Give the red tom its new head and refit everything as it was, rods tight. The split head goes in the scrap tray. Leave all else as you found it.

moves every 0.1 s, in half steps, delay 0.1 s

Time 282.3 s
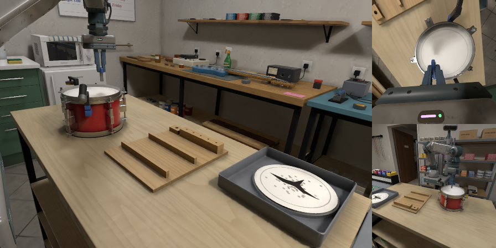C522 R418541474499600500410499457008e439473387

R445500594502526499500e412568586
R451500583502522499500e406570577
R463500562502516499500e415564558
R477500540502512499500e434552542
R491498519
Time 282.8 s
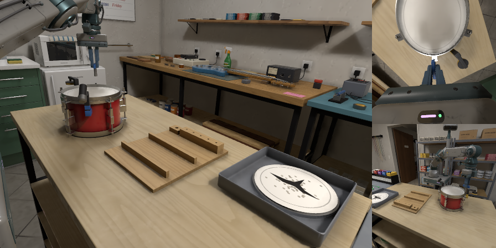C522 R404541496499600500403499476008e416491408

R498498505
hold
hold
R502518495
R502534490500498500500
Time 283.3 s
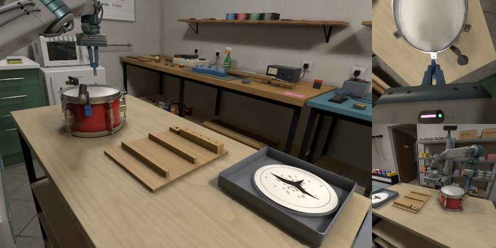C522 R404541497499600500403500477008e411495410

R503538492
R501532497500498500500
R500528500
R500522500
hold
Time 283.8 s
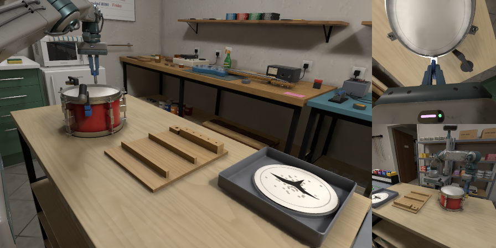C522 R404550496500600500403500476008e416494409

hold
R500504500500500500540
R500504500500500500540
R501502502500500500540
R500498500
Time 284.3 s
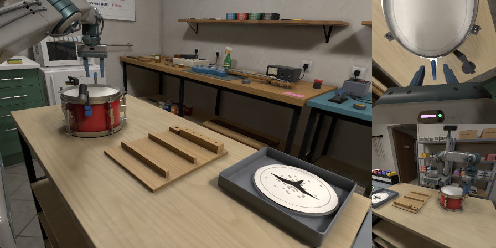C522 R404552496500600500403500476050e417494409

R496498497
R488492484
R478486468
R476488463500496500500
R475496470500490500500
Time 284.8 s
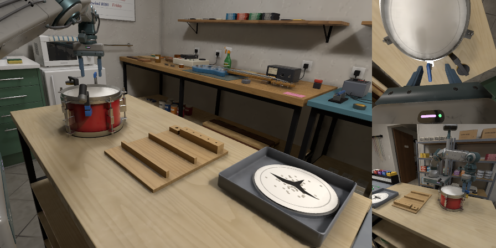C522 R401550491500600500403500476056e419490406

R471500481500486500500
R466500489500482500500
R464500504501480502500
R469500519500480500500
R486500531498482501500
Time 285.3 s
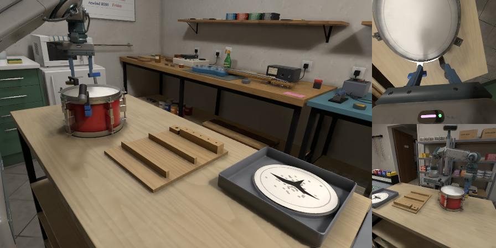C522 R393550489500600500408500461056e419485404

R502500537498482501500
R515502533500480500500
R521502521502480499500
R531500510502482499500
R542500500500482500500
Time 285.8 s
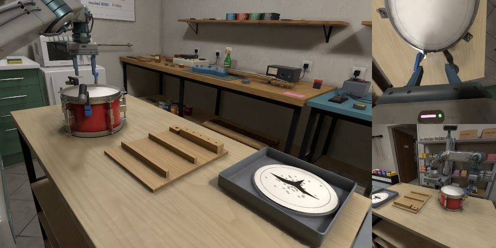C522 R395550496500600500416500445056e412494410

R542500487500482500500e544492486
R536500472500482500500
R521498459500482500500
R506498455500480500500
R494498459500480500500
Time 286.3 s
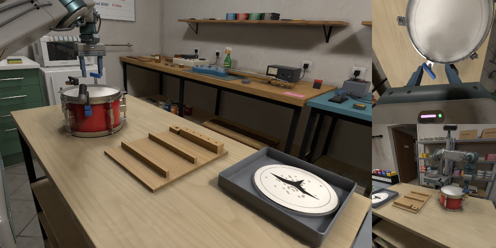C522 R403550490500600500427500432056e423490405

R486500467500482500500
R475500479498482501500
R464500490498482501500
R464500508498480501500
R474500524500480500500
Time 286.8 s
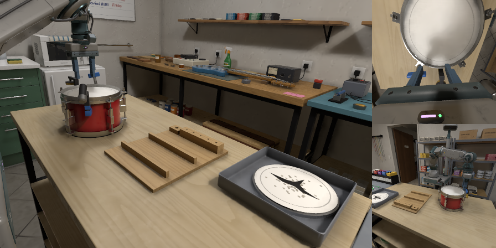C522 R397550484500600500440500420056e427484401

R487502533500482500500
R500502533500482500500
R514500529500482500500
R527500525500480500500
R538500515500480500500
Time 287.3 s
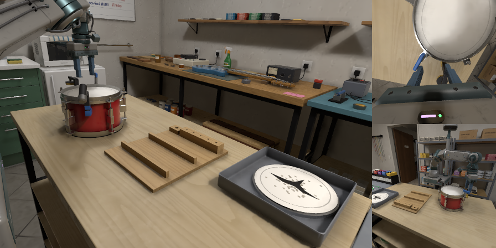C522 R396550492500600499455499410056e419491407

R544500504502482499500
R543500484502482499500
R536500468500482500500
R524498462500482500500e551478472
R512498465500480500500e543482473
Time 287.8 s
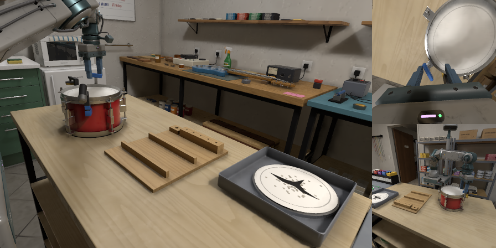C522 R407550489500600500472500404056e425491404

R496500469500480500500e527480478
R484500470498482501500
R473500480498482501500
R466498494500482500500
R467500514500482500500
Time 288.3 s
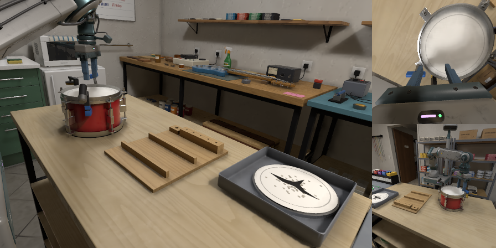C522 R404550482500600500489500401056e432486399

R473500526500480500500
R487502533500480500500
R499502531500482500500
R514500531500482500500
R528500531500480500500
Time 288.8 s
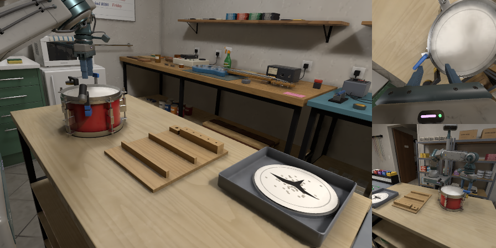C522 R400550489500600500507500400056e425491405

R540500519500480500500
R546502503500482500500
R540500492502488499500
R523500492500492500500
R487502510500496500500
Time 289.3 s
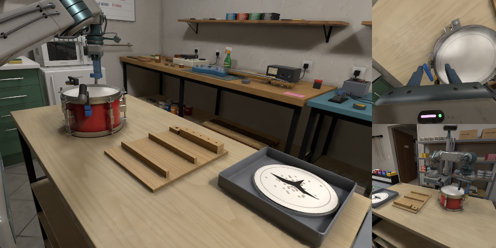C522 R409551492500600500523500403056e426494406

R463506529
R467506524
hold
R502498499
hold
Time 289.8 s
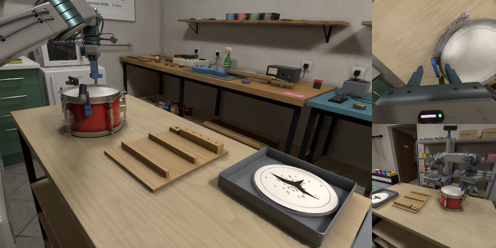C522 R404551496500600500524500403056e419498409

hold
hold
R501498497500500500460
R502500499500500500460
R500500500500500500461
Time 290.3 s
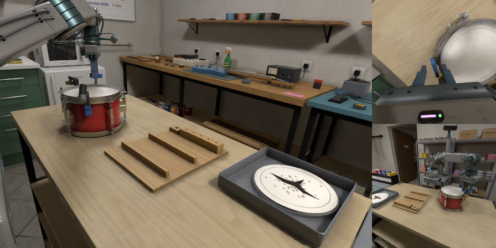C522 R404551496500600500524500403023e419498409

hold
hold
hold
R500500500500518500500
R500500500500550500500
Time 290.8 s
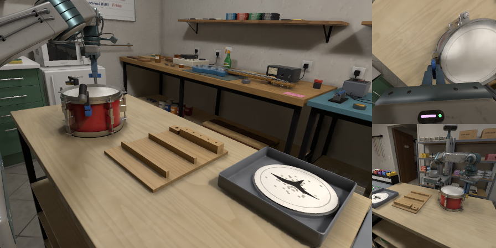C522 R404552496500600500522500402008e419498409

R500498500500582500500e501500497
R500498500502604499500
R500500500502614499500
R500500500502618499500
R500498500500620500500
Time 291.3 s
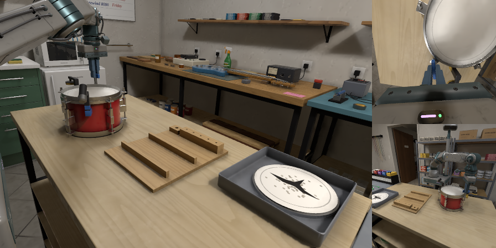C522 R404552496500600500440500420008e419497409

R501498502501620502500
R501498502502610499500e499496498
R501498502502596499500
R501498502500570500500
R501498502500536500500
